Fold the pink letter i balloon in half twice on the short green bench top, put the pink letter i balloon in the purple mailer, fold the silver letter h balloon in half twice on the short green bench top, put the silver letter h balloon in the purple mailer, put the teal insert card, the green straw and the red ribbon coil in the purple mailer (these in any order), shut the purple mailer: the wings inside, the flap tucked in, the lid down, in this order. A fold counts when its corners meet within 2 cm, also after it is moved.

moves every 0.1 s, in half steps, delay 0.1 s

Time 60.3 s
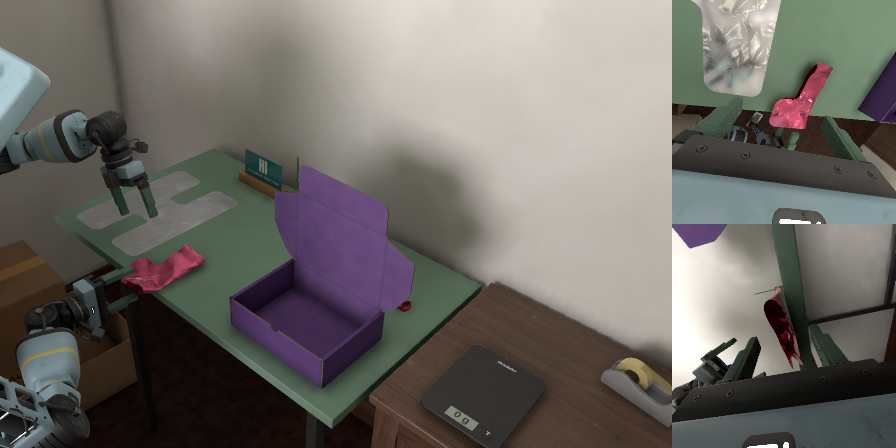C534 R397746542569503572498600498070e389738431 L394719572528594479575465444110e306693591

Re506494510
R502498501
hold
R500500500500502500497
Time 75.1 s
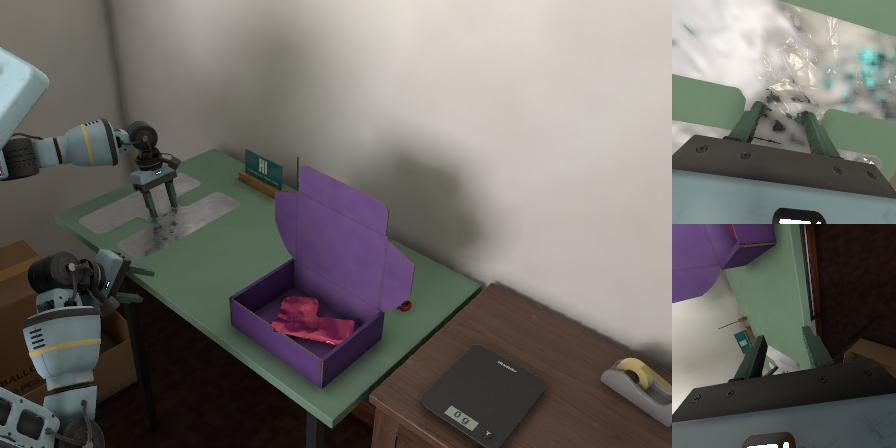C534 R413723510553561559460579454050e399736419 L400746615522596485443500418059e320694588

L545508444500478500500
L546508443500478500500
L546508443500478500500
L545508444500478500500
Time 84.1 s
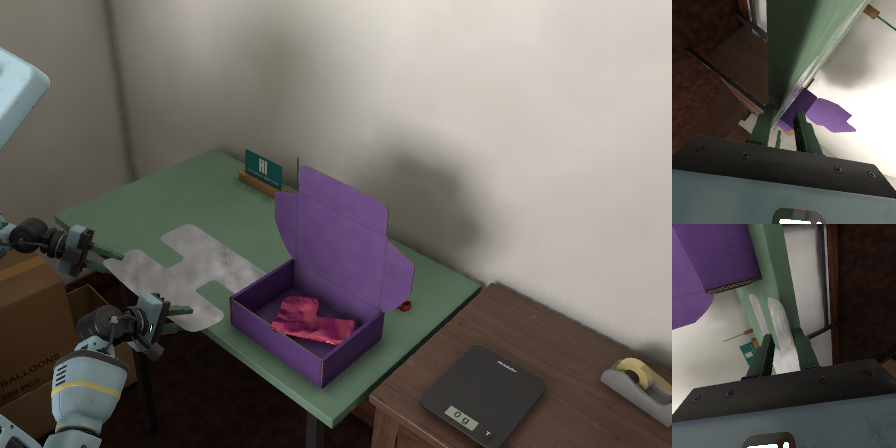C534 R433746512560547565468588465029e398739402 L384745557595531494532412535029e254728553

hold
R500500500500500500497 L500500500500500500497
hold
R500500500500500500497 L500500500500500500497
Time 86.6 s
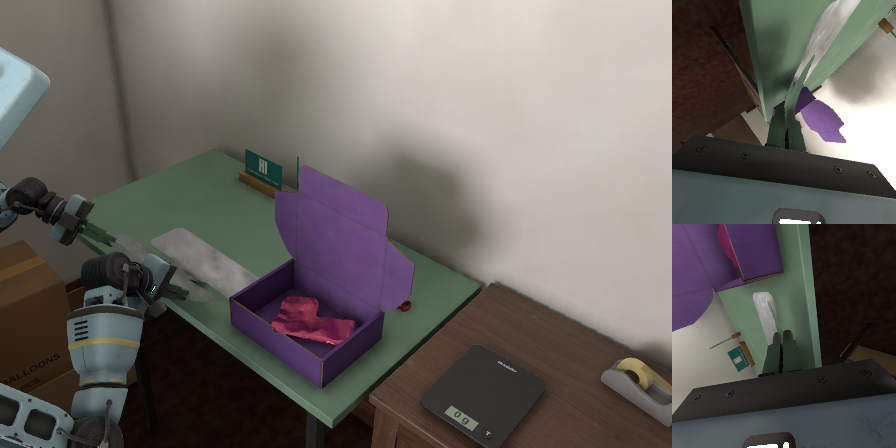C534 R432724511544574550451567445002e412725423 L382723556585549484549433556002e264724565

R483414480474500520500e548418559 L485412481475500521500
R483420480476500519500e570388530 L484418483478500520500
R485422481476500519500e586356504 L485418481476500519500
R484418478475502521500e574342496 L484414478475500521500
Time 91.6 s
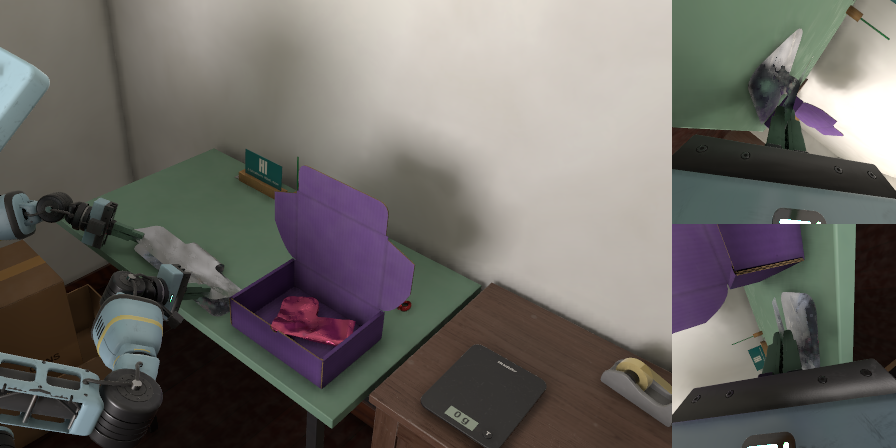C534 R442737525562547563467588466002e429706417 L394736572595531490533412534002e267729561

hold
hold
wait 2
R503500504 L503500504
R507500508 L505500507
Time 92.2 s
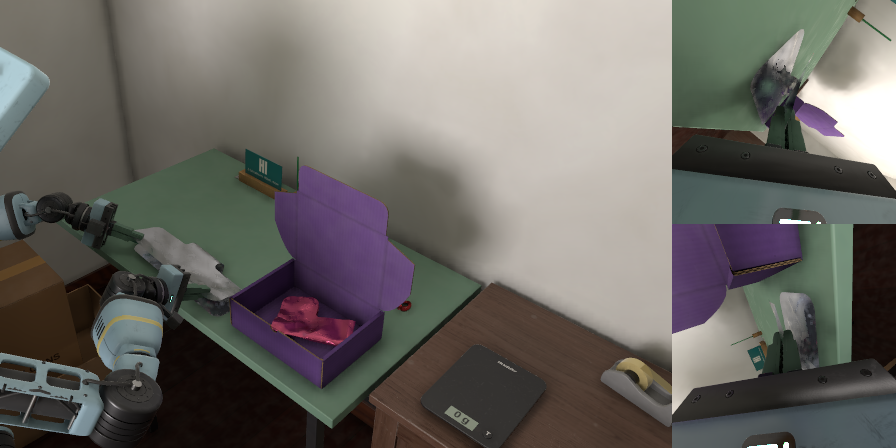C534 R442737525562547563467588466002e428706417 L394736572594532490533412534002e267729561

R510500512499500502500 L510500512499500502500
R513498514 L512500515
R511498513 L511498513
R509498509498500499500 L507500508
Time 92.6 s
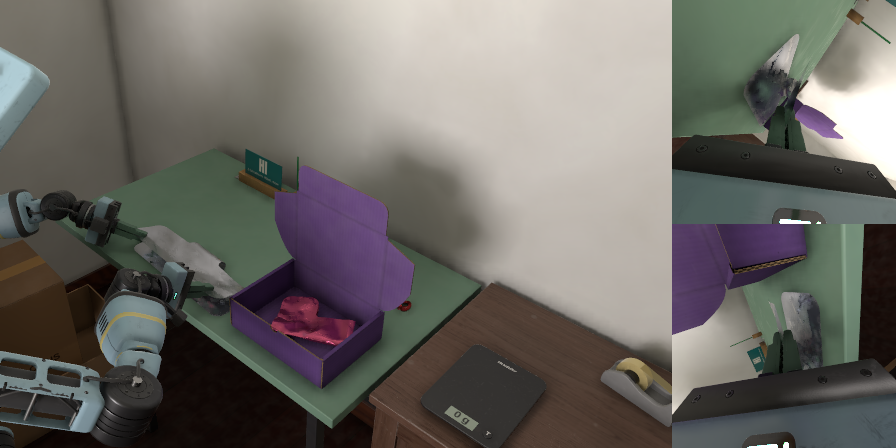C534 R444737528561548562466588466002e428705419 L397736575594532490534412535002e270729563

L503500506
hold
hold
hold
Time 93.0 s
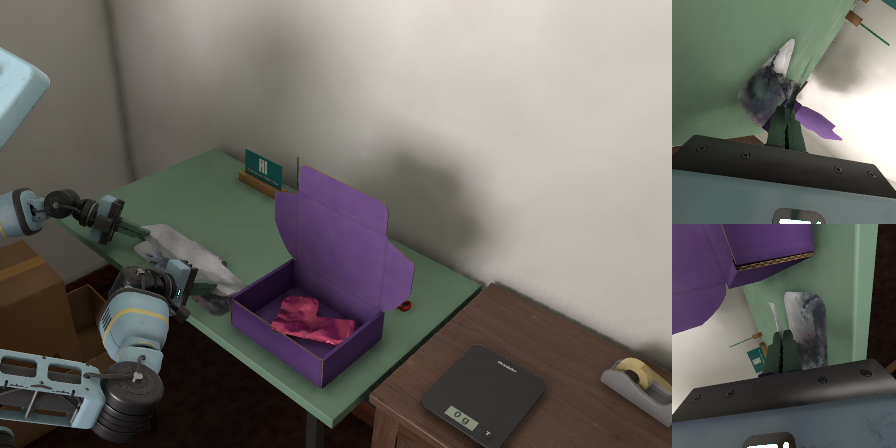C534 R445737528561548562466588465002e428704420 L397736576594532490534412534002e271729563

hold
L498500499
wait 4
R500504500
R498508499503500499500
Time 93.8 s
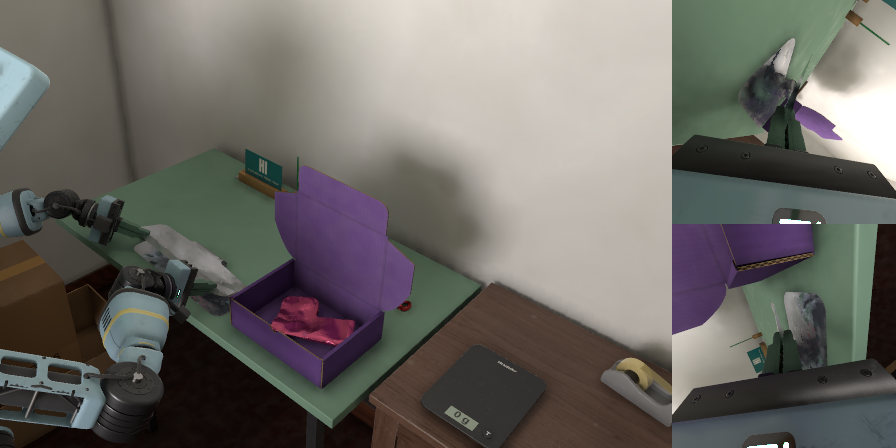C534 R445737528562548562466588465002e428705420 L397736575594532490534412534002e271729563

R499512497505500496500 L500500500
R497516496506500492500 L501500498
R497518496508500493500
R496518495508500493500 L501500498
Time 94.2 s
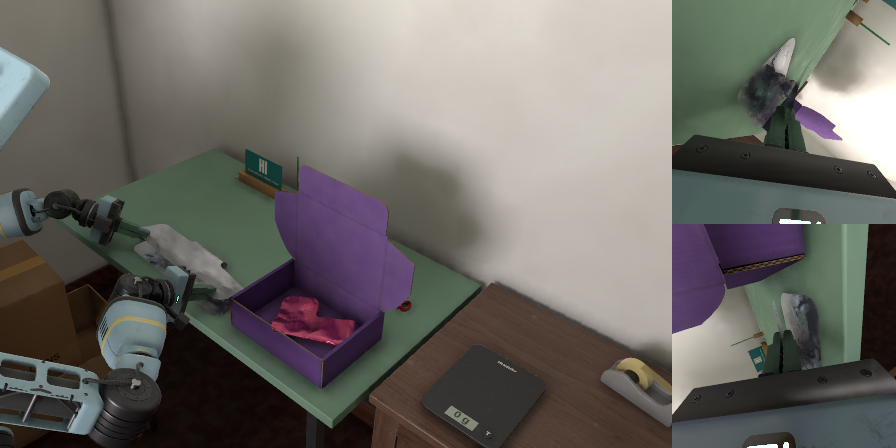C534 R444740528563543564470590469002e427708418 L398736575594532490534412535002e271729563

R495520497509500491500
R496520498509500491500 L501500498
R496518498508500493500
R495514497508500493500
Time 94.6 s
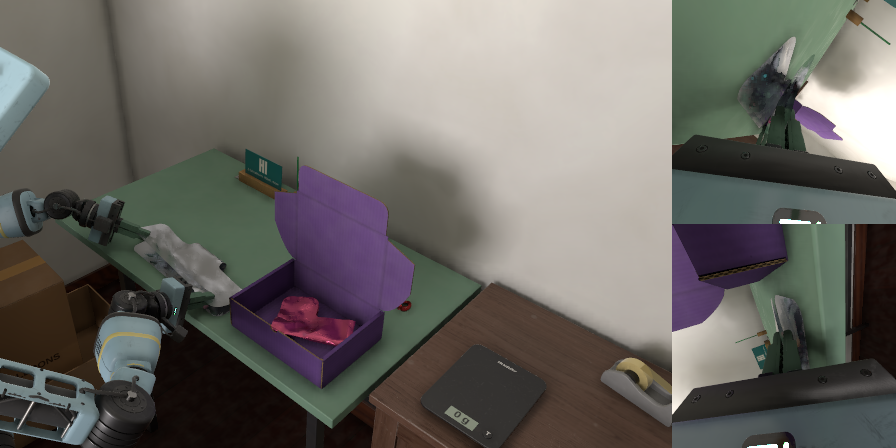C534 R444745527566534567476594476002e424713416 L398736575594532490534412534002e271729563

R495514497505500494500
R498510499 L503500499500500500508
R500504500501500498500 L504496502
L503492504499500502511
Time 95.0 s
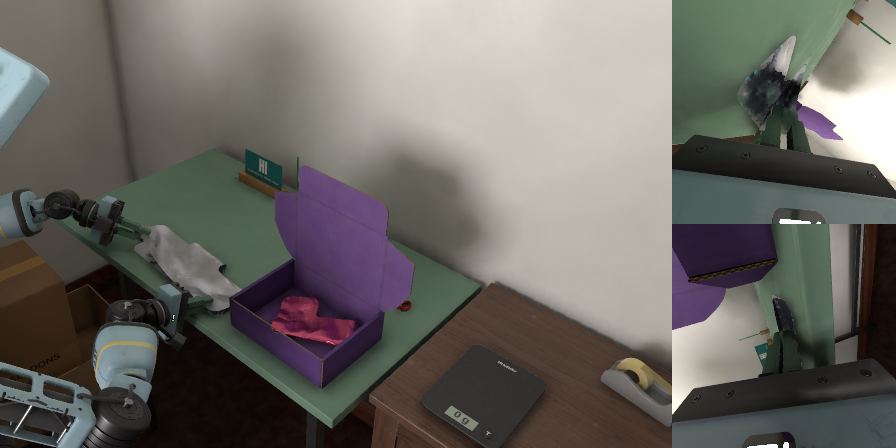C534 R443746527567530568479595478002e423715416 L398736575594532490534412534009e271729563

L504490505
L503490504
L490490502501504498500
L474486502502508496509e469474516
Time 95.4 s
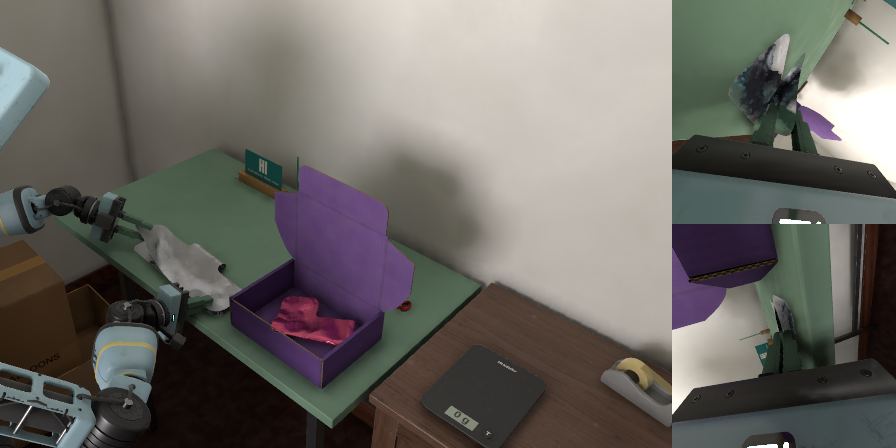C534 R443746527567530568479595478002e422715416 L397733576594532488534412534027e271728564

L456478502505514494500
L449464503506518492509
L465436498507524490500
L493416492510528489514
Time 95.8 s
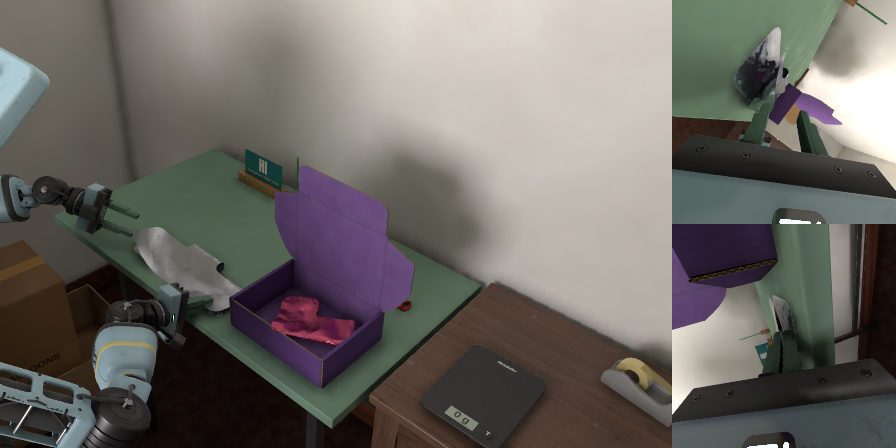C534 R443746527567530568479595478002e422715416 L388722576593527476533409524045e263720568

L532432485511530488500
L565462480511530488514
L585486475508528489500
L595498473508526489513
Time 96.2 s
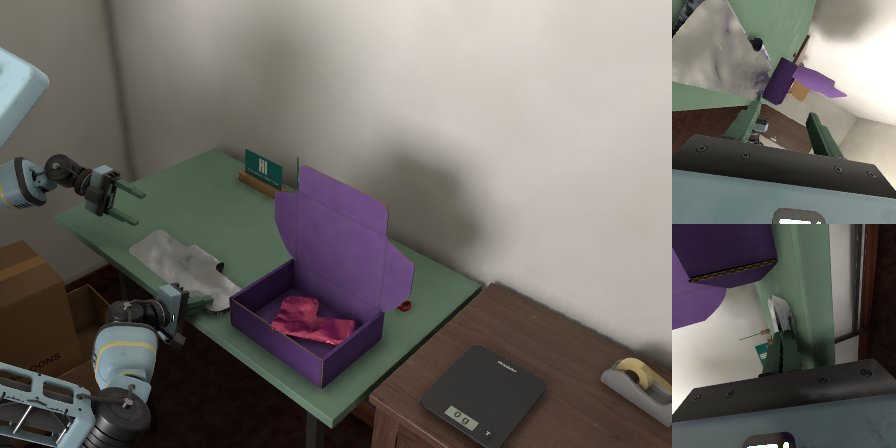C534 R443746527567530568479595478002e422715416 L400715571589522459529405511066e279721574

L598504472510526489500
L596506471510526489513
L595504473509524491500
L595504473509524491513e625496482
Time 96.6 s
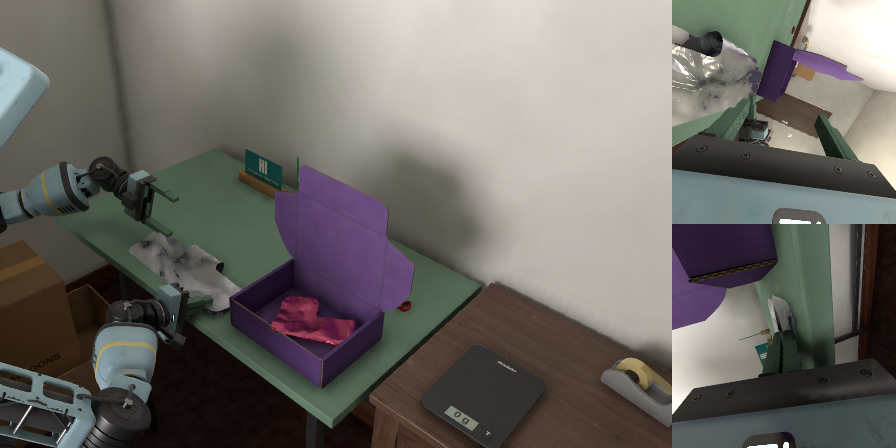C534 R443746527567530568479595478002e422715416 L421715565580519444522402499092e305724572

Re504494500 L597506474510526489500
L593512474508524489505
L575526485506518492500
L553548498505510498500
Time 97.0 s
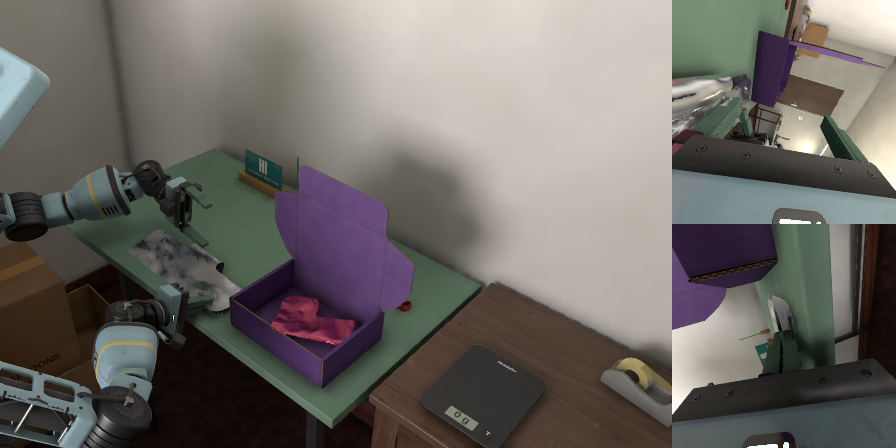C534 R443746527567530568479595478002e423715416 L441718559570517431513401489110e331719567

L530556507503504499500
L514554507
L505542507
L502530505
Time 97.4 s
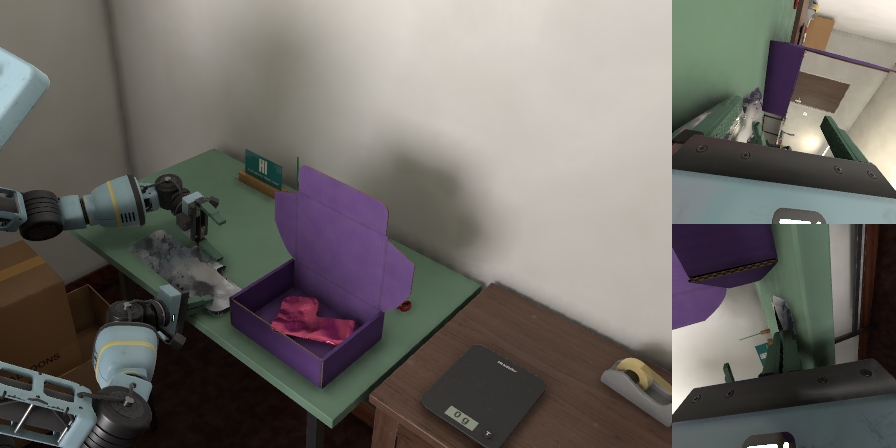C534 R443746527567530568479595478002e423715416 L445729561569517429512401488110e338716564

L501520503
L501514503
L501508503
hold
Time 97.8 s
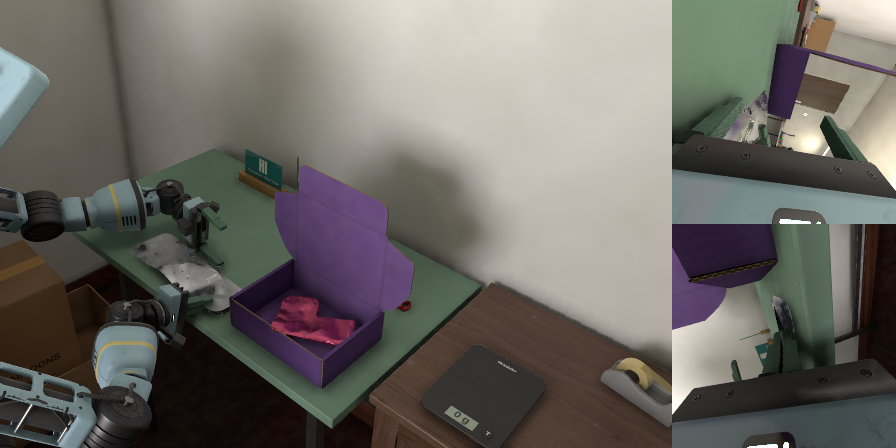C534 R443746527567530568479595478002e423715416 L446730561569516429512401488109e339716563

hold
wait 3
R500500500
R500498500499500502510
R502494501499500502507
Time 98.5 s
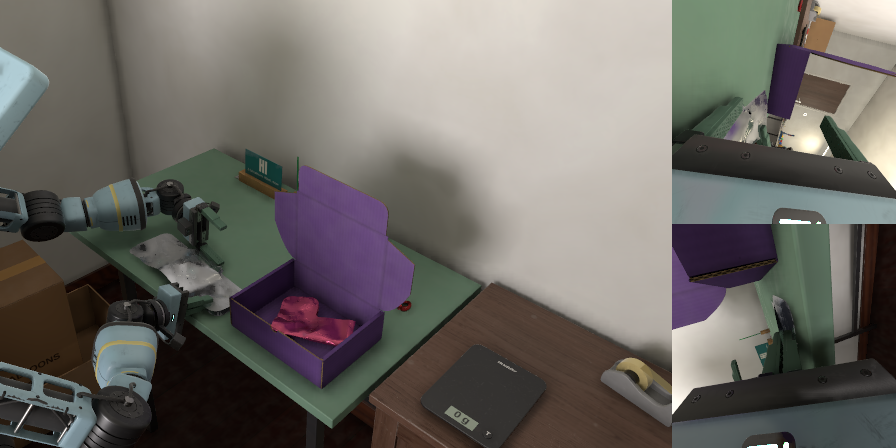C534 R443745527567530568479595479009e423715416 L446730561569516429512401488109e339716563

R502494501499500502510
R504492502
R502490501500500500509
R495494493497500501500
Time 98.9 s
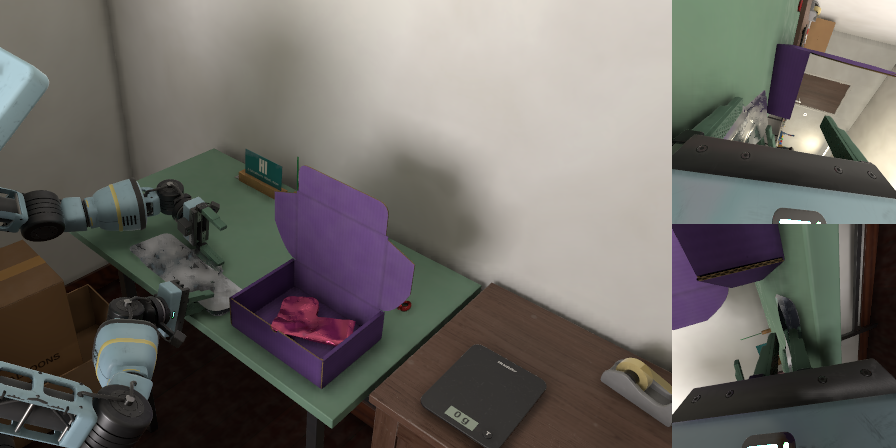C534 R443744527567531568478595478020e424714416 L446730561569516429512401488109e339716563

R484496483496498503508
R473494470495498504500
R464492456495498506513
R457474448492496507500e515484463
